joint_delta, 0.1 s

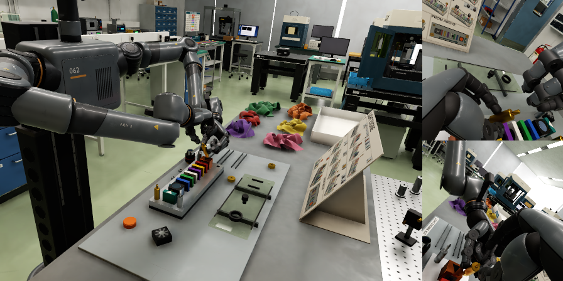R joints 80 59 -89 103 -30 22 110, 500 78 183, 6 41 -91, 12 90 42, 26, tips 17 25 123, 25 68 124, 6 68 124, -13 40 67. L joints 61 90 -93 127 51 7 103, 507 117 119, -14 -89 -44, -98 7 17, 3, tips 17 -32 123, 25 -59 124, 6 -45 63, -14 -42 56. Torso joints 655. Base. Camera 888 -692 545, -38 83 -40, 89 44 7

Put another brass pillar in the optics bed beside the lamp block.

R498500501500499498498501t500500500i500500500m500500500r500500500 L508500489501497507508497t501495499i499506498m500500500r500501500 B500500500
